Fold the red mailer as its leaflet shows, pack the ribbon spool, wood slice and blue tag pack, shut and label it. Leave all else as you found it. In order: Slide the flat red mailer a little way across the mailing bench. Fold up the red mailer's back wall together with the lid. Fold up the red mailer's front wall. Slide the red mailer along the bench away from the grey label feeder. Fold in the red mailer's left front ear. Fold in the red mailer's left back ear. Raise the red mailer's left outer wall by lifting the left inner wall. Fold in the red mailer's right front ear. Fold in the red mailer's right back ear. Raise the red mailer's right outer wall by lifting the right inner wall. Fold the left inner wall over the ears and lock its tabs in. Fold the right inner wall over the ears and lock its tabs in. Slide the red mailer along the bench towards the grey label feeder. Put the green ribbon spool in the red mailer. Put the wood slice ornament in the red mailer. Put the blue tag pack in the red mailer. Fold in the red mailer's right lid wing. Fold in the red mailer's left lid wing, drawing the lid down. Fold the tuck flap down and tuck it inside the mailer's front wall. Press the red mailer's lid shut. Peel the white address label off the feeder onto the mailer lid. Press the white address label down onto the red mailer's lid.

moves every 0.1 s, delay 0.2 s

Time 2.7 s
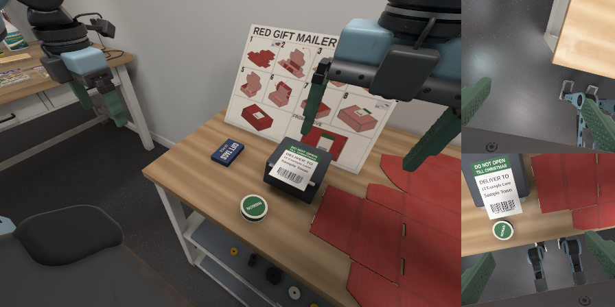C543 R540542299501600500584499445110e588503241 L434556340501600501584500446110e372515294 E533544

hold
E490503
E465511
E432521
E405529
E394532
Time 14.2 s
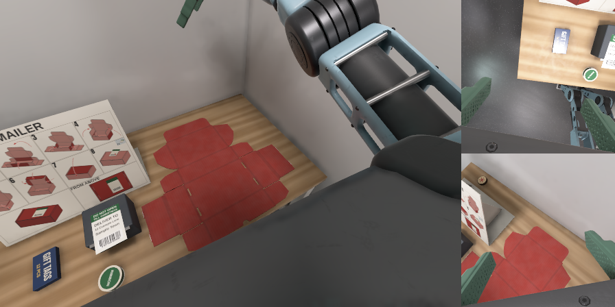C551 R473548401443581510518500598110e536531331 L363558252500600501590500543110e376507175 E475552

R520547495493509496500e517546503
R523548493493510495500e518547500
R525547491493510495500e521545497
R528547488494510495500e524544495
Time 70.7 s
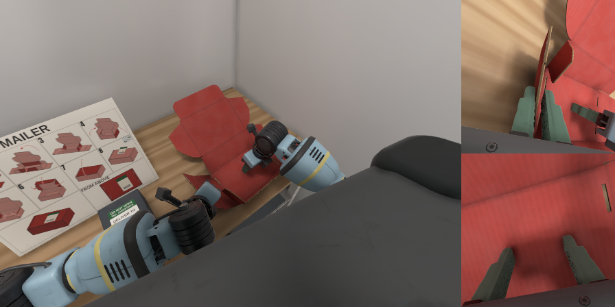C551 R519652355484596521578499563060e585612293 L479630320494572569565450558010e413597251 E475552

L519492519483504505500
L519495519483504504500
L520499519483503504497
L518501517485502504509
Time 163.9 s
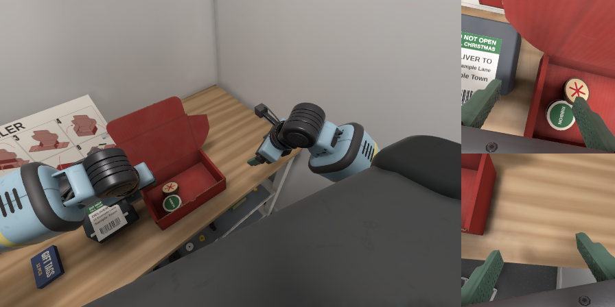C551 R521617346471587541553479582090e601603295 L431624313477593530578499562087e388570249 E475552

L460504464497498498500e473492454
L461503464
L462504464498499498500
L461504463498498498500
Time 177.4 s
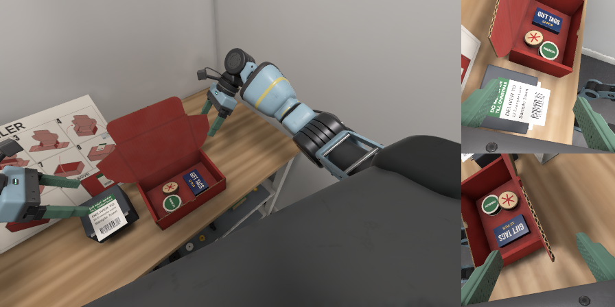C551 R479614368450580467461514591090e551582325 L412604303554578530564485425091e366558210 E475552

L498505532e510502531
L504512525
L510517519
L515522514
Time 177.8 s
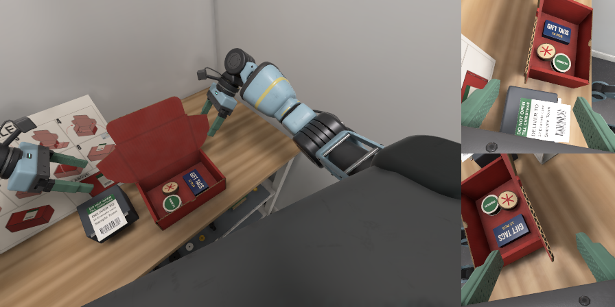C552 R479614368450580467461514591090e551582325 L409605317556578529560486421091e370560224 E475552

L515522511
L510515506
hold
hold
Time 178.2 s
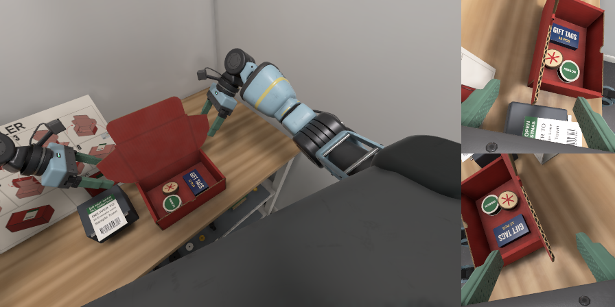C551 R479614368450580467461514591090e551582325 L415614323556578529560486421091e374564231 E475552

R500500500500500500460 L500500500500500500496
R500501500500500500460 L500500500
R500500500500500500460 L500500500500500500496
R500500500500500500460 L500500500500500500496
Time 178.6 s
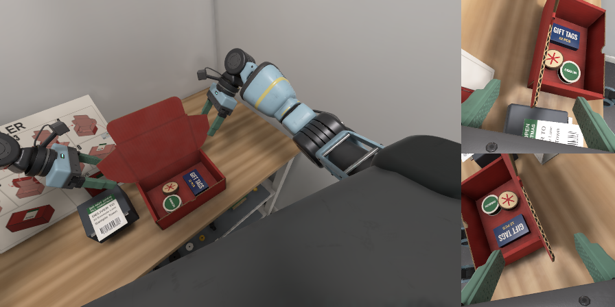C551 R479614369450580467461514591078e551582325 L416615324556578529560486421087e375565232 E475552

R500500500500500500460
R500500500500500500460 L500500500500500500496
R500500500500500500472
L500500500500500500496
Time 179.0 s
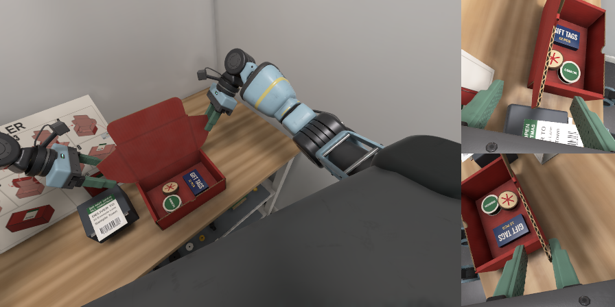C551 R479614369450580467461514591021e551582325 L416615324556578529560486421079e375565232 E475552

hold
R500501500 L500500500500500500496
hold
L499500500500500500496
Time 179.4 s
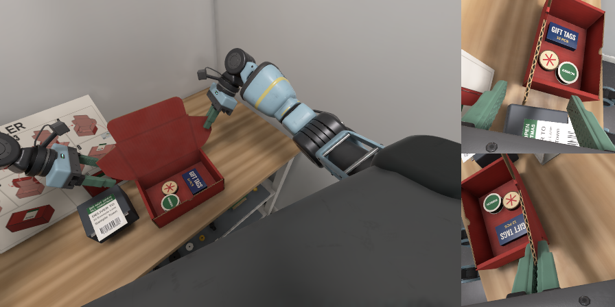C551 R479613368450580466461514591002e551582325 L416615324556578529560486421071e375565232 E475552

hold
L500500500500500500496
hold
L500500500500500500496
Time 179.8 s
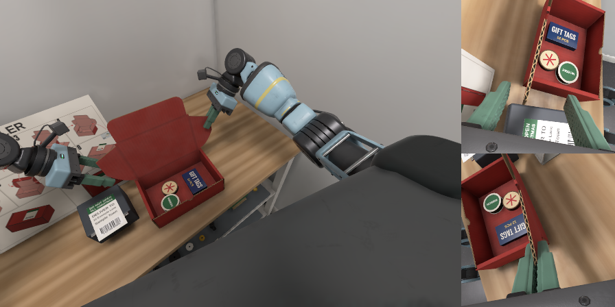C551 R479613368450580466461514591002e551582325 L415615323556578529560486421063e375565232 E475552

hold
L500500500500500500496
hold
L500500500500500500496
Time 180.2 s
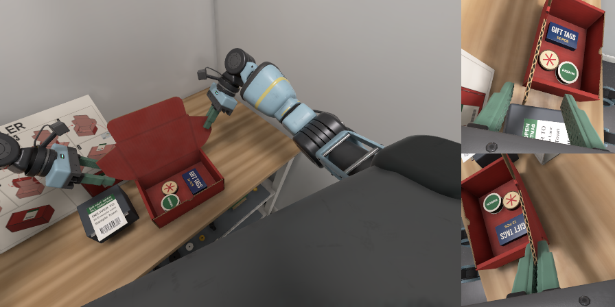C551 R479613368450580466461514591002e551582325 L415615323556578529560486421055e375565232 E475552

hold
L500500500500500500496
hold
L500500501500500500496
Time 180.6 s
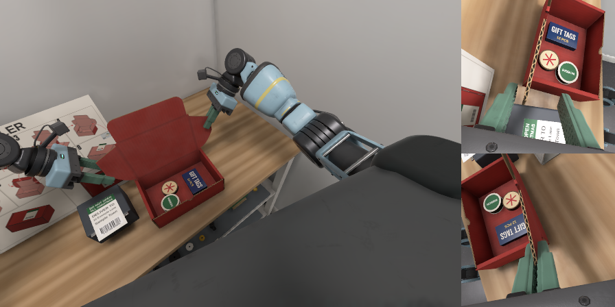C551 R479613368450580466461514591002e551582325 L415615323556578529560486421047e375565232 E475552

hold
L500499500500500500496
hold
L500500500500500500496
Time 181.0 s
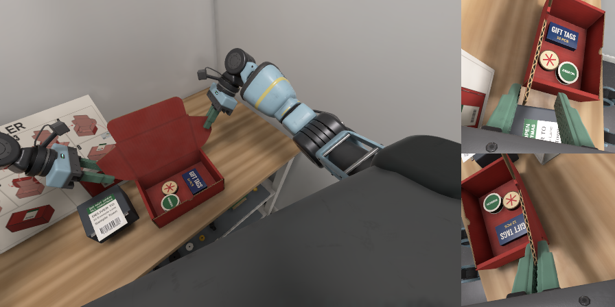C551 R479613368450580466461514591002e551582325 L416615324556578529560486421039e375565232 E475552

hold
L500500500500500500496
hold
L500500500500500500496
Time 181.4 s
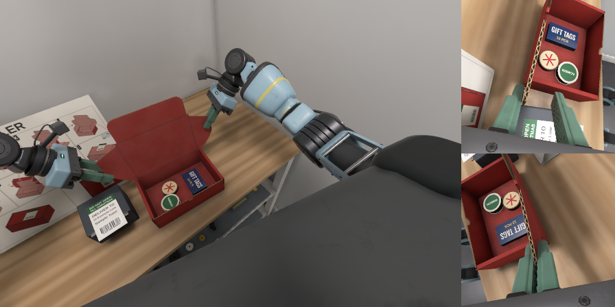C551 R479613368450580466461514591002e551582325 L416615323556578529560486421031e375565232 E475552

hold
L500500500500500500496
hold
L500500500500500500496
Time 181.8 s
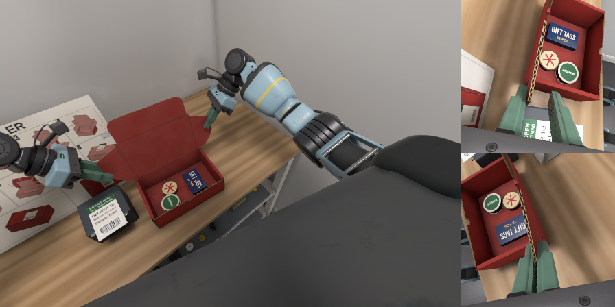C551 R479613368450580466461514591002e551582325 L415615323556578529560486421023e375565232 E475552

hold
L500500500500500500496
hold
L500500500500500500496
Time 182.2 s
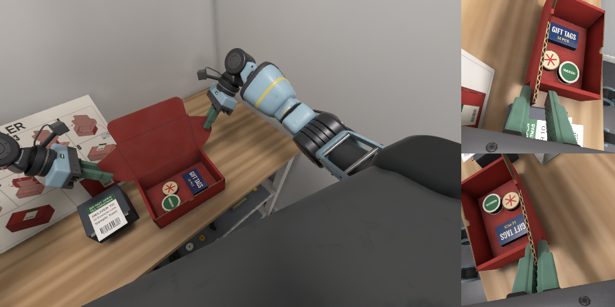C551 R479613368450580466461514591002e551582325 L415615323556578529560486421015e375565232 E475552

hold
L500500500500500500497
hold
L500500500500500500497
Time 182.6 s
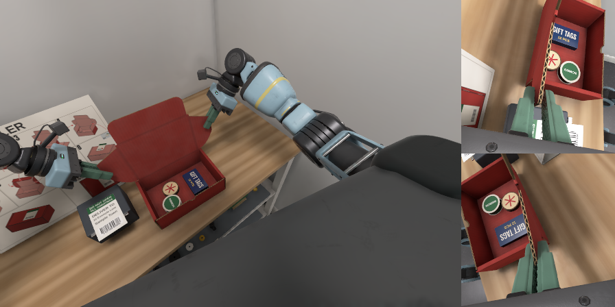C551 R479613368450580466461514591002e551582325 L415615323556578529560486421006e375565232 E475552

hold
hold
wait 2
R501501497502507500500 L502500497501493502506
R503501493504513500500 L505500494502486504500
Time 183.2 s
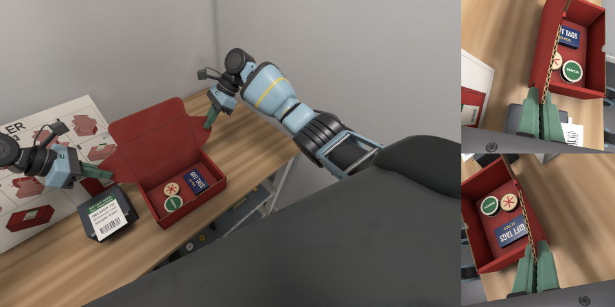C551 R479613368450580466461514591002e551582325 L415615323556578529560486421002e375565232 E475552

R504501491505516501500 L508499492502484505500e490491483
R504501491505516501500 L508499492502484504500e492490486
R503502491504516501500 L508500493502483504500e494492488
R503502491504516502500 L508500494503483503500e496495491
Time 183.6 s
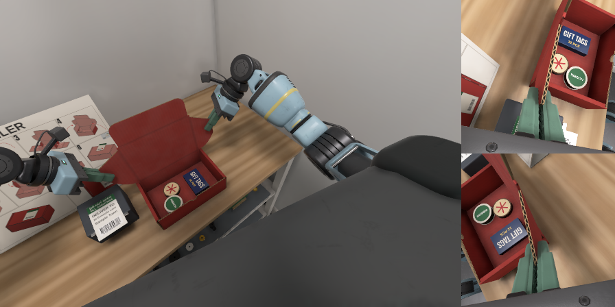C551 R480613366444580480477508597002e559589322 L418614321545580541575492434003e372563226 E475552

R503503491504515502500 L508501494503483503500
R502503491503515502500 L509501494503483503500
R502503491503515502500 L509501495503483502500
R501504491503515502500 L508501496503482502500
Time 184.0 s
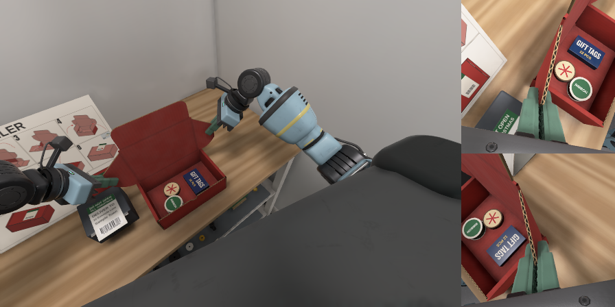C551 R482613362439579499500501600002e568597315 L421614318528579554589499455003e370561222 E475552

R501504491503516502500 L509502497503482502500
R501504491503516502500 L509502498503483502500
R500505491502515503500 L509502498504483502500
R499505491502515503500 L509502498504483501500
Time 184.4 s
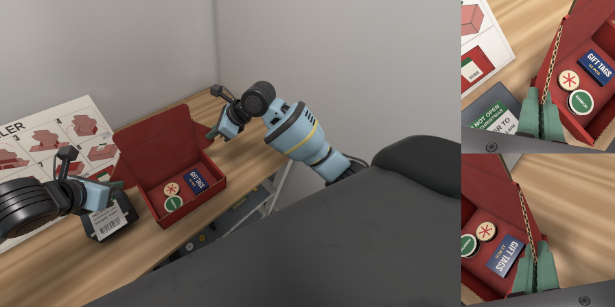C551 R482614358437576518523496597002e574603308 L425615316510577563598504480003e371565221 E475552

R499506491502515503500 L509502499504483501500e511516515
R499506491502514503500 L509502500504483501500e513515517
R498506492502514503500 L509503500504483500500e515517517
R498506492501514503500 L509503500504483500500
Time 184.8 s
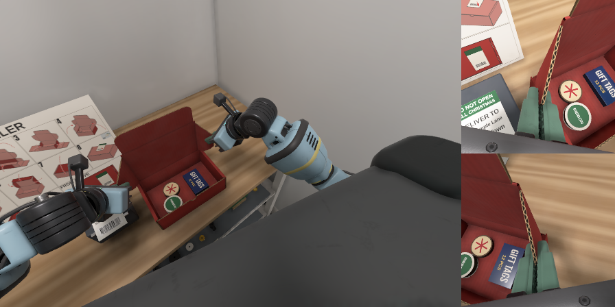C551 R482615354439570537547494588002e575611298 L429616315489571569599507509003e376574228 E475552

R497507492501514504500 L509503500505483500500
R497507492501515504500 L508503501505483500500
R496507492501515504500 L508503501505484499500
R496508492501514504500 L508503501505484499500
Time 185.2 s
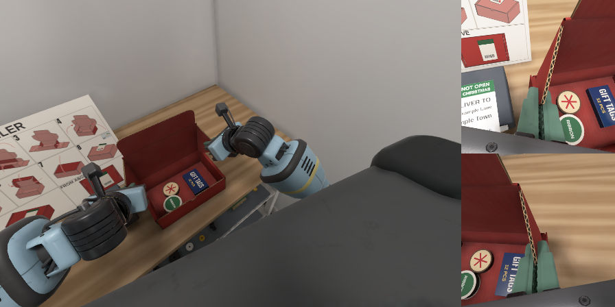C551 R482616351443565550564496577002e573615292 L433617314472566570595506531003e382580233 E475552

R496508493501514505500 L508503502505484498500e523514517
R497508493501513505500 L508503502505484498500e523512517
R498509494502508505500 L507503501506486499500
R500511494505503505500 L507503500507490500500
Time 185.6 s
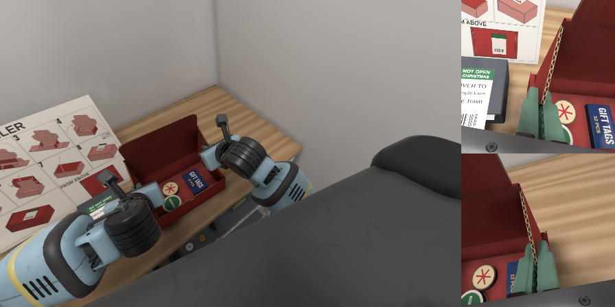C551 R480617348452558565581501559002e566622278 L436618315454560565582502557003e394589242 E475552

R503513495508501506500 L506506497509495503500
R504516494510501507500 L506508495511498506500
R504517495511501508500 L506511494513500508500
R505517496512500508500 L506512494514501509500
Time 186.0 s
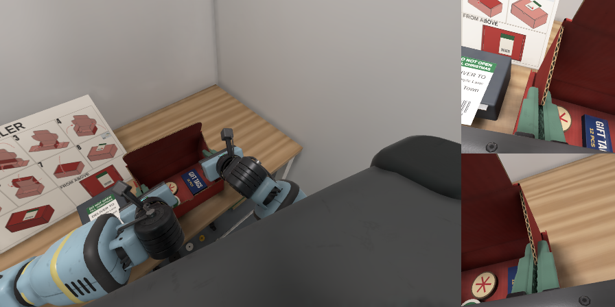C551 R481620345448543573582503557002e571624267 L438621314443548567576498565003e400594243 E475552

R505517497512500507500 L506512494514502510500
R505517497511500506500 L505512495514502510500e510516489
R504516498512500506500 L504513496514503510500e510519484
R503516498511500505500 L503513495513503510500e509517484
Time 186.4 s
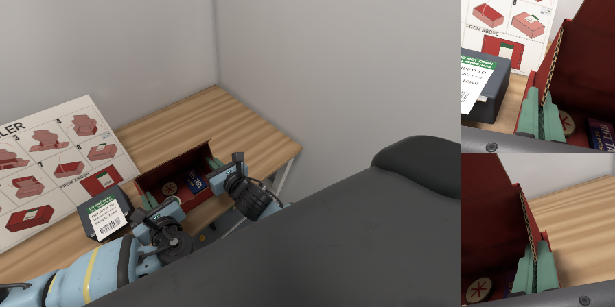C551 R483625343442520579581504559002e576625254 L440626311438524575577498564003e405600241 E475552

R502512499507500502500 L502507497509503507500e505510490
L502502499
R501505501
hold
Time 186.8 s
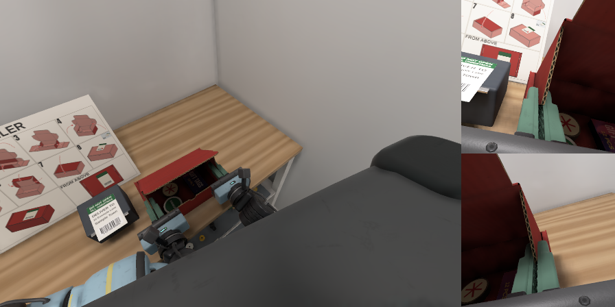C551 R484628343439507579579502561002e572625245 L441630310438509578578499563003e408605237 E475552

R500504501498502498512
hold
hold
R500500501500500499500 L499500500
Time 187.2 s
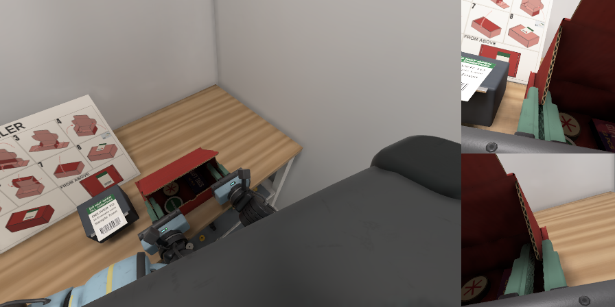C551 R484629342440508580580502560014e571625244 L441630310439509578579499562003e408605237 E475552

R502500498
R512499485
R521497472
R522497473
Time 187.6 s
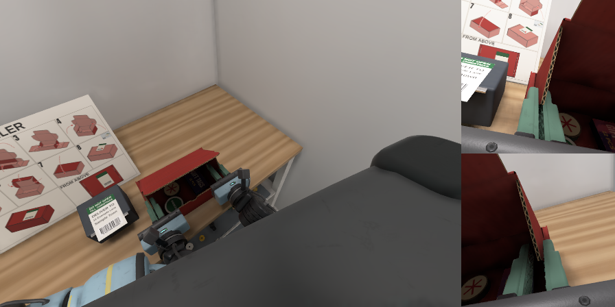C551 R484629342440509580580501560014e572625244 L441630310439509579579499561003e407605236 E475552

R517497483
R517498499
R521498511
R529498520
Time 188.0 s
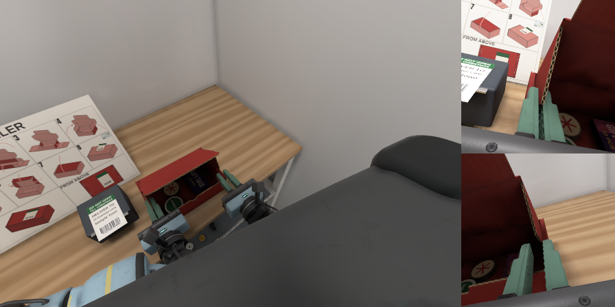C551 R494628333440509580580501560014e581622234 L441630310439509579579499561003e407605237 E475552

R531497525500500499500
R517493524497499494500e538491548
R500490521493497487500e538486569
R492490518492497483500e528482575
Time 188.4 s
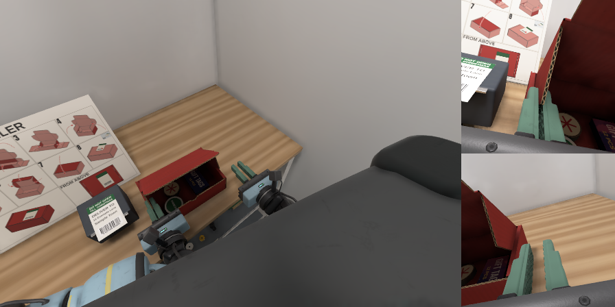C551 R504626342440512579580499560014e594619247 L441630310439509579579499562003e407605237 E475552

R491491517491496482500e516480571
R493491516491496483500e506480564
R493489516491496483500e498480557
R493488515492496483500e491480552
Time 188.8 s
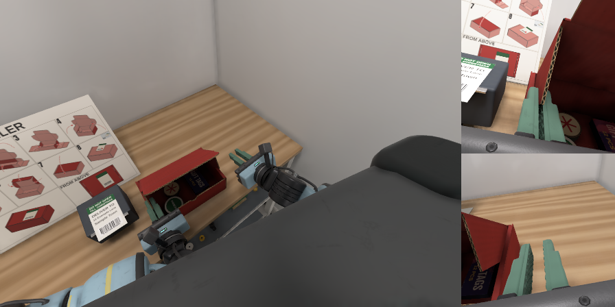C551 R501622350443537573575487565014e602611276 L441630310439509579579499561003e407605237 E475552

R494486513492496483500
R496487508493493483500
R496486504495490485500
R497486501496488485500
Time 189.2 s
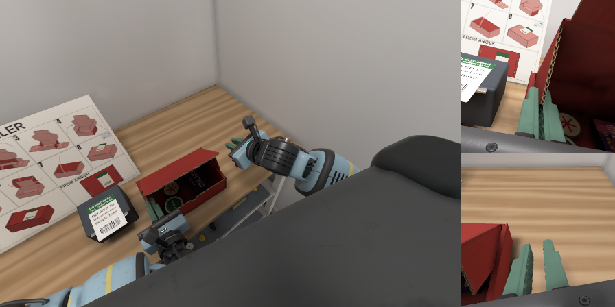C551 R499617355449556566567478571014e599605293 L441630310439509579579499561003e407605237 E475552

R498485499497488485500
R498484498497488486500
R498484498496488486500
R499485498496488485500
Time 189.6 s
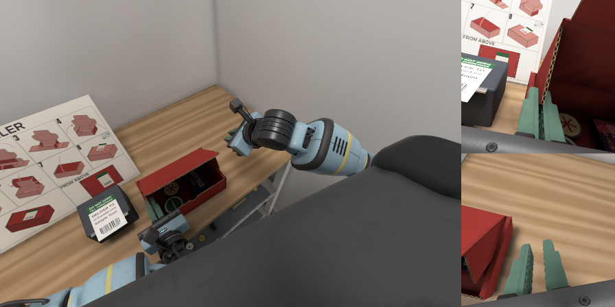C551 R498611355454570554548469582014e596596306 L441630310439509579579499562003e407605237 E475552

R499485498496488485500
R499485498497488486500
R498484498497488485540
R497485497497489485540
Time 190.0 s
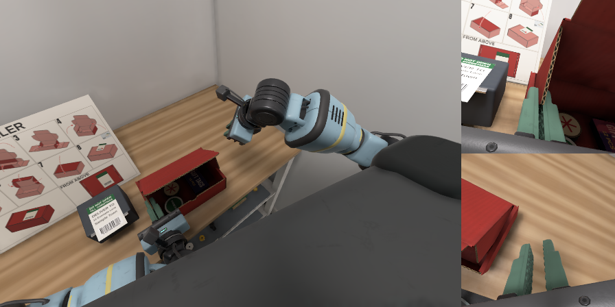C551 R498604355462582542525465590014e590588316 L441630310439509579579499562003e407605237 E475552

R496485496496489486540
R493486493495487487537
R489486490495485489500e478480515
R486488489495485490500e482474516
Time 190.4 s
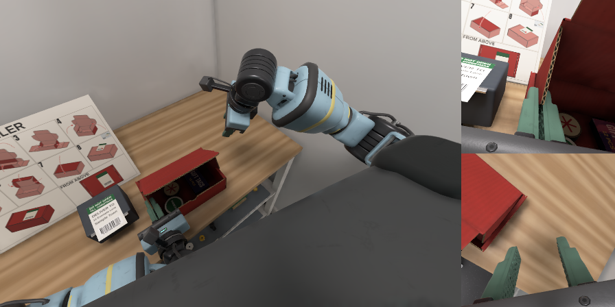C551 R497597353474591532501467594053e581581323 L441630310439509579579499561003e407605237 E475552

R484490487495485491500e483470515
R483491486494484491500e482469513
R483491486494484491500e480468512
R484492487494484491500e479468510
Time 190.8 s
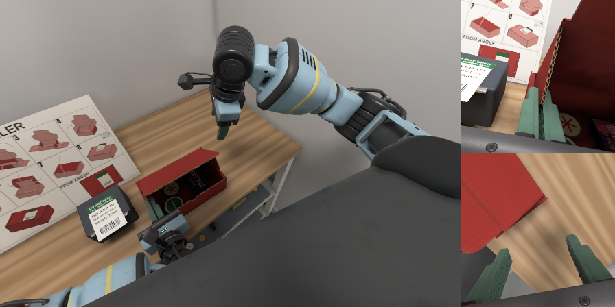C551 R489592347484597518471478593068e570567331 L441630310439509579579499562003e407605237 E475552

R483493486494485491500e477470508
R478494481495487493500e472471505
R471498476495490494500e466480502
R464500472495492496500e459489498
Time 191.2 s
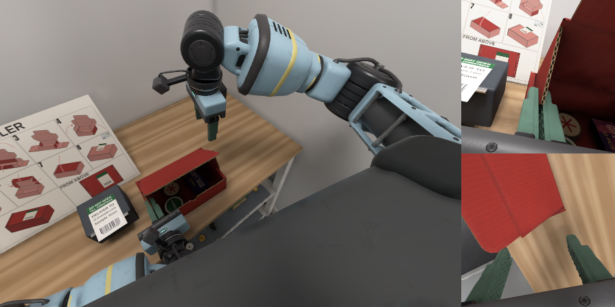C552 R482589340494600507450491586068e559554334 L441630310439509579579499562003e407605236 E475552

R461504469495493496500e457489496
R468507475497495497500e466491495
R479511483498497499500
R489519490
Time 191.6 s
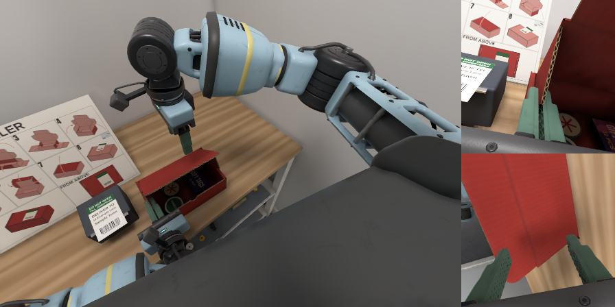C551 R468590329499600501441499581068e546549333 L441630310439509579579499562003e407604236 E475552

R494524495
R497517498500500500500
R499506500
hold
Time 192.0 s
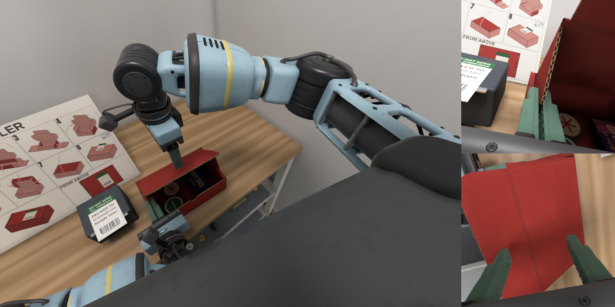C551 R463598325500600500440500580068e540552332 L441630310439509579579499562003e407605236 E475552

hold
R503509498
R504517495
R505520494
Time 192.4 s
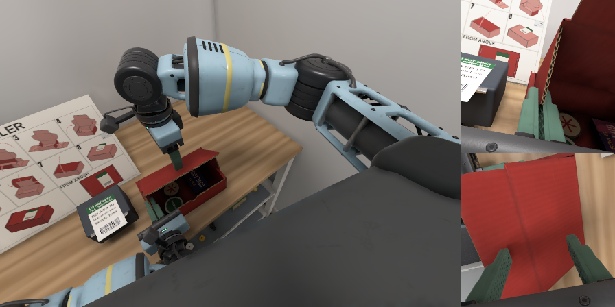C551 R463599325500600500440500580068e539553332 L441630310439509579579499561003e407605237 E475552

R504518495
R503519495
R502520496
R501520499
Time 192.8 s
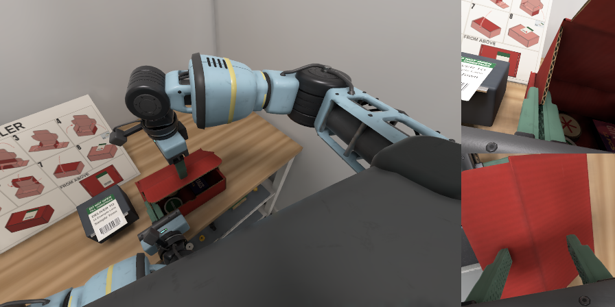C551 R465607323500600499439501580068e542558331 L441630310438509578579499562003e407605236 E475552

R500520501501500501500
R498519502504500503500
R497517503507500505496
R498513504510500507500e509502501
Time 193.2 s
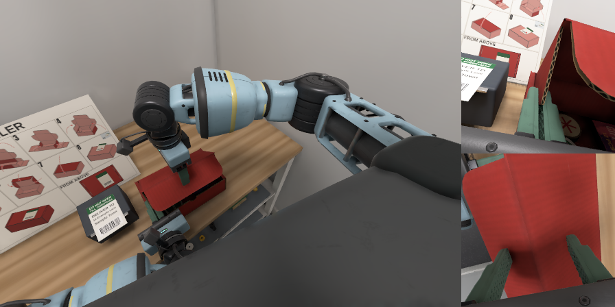C551 R465614323499600501439498579068e542562331 L441630310438508578579499562003e408605237 E475552

R497508506513500509491
R496504506514501510500
R496504505513501510492
R496503505513500510500
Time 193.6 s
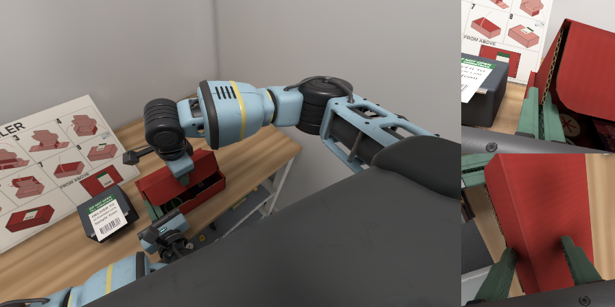C551 R464617324489598515440482578055e545562331 L441630310438509578578499562003e407605237 E475552

R496502505512500509497
R498501504507500505500
R499501503503500502500
R499500502
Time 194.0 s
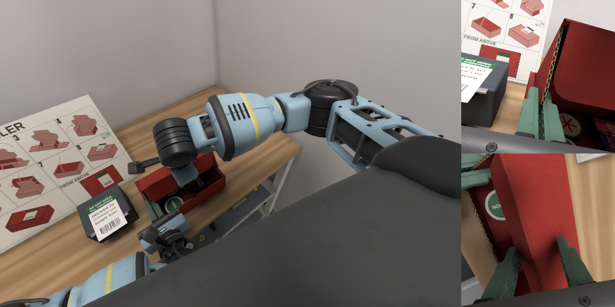C551 R463618326477592530444462573045e549564332 L441630310438510578578499562003e407605237 E475552

R499500501501500501494
hold
R499501501500500500497
hold
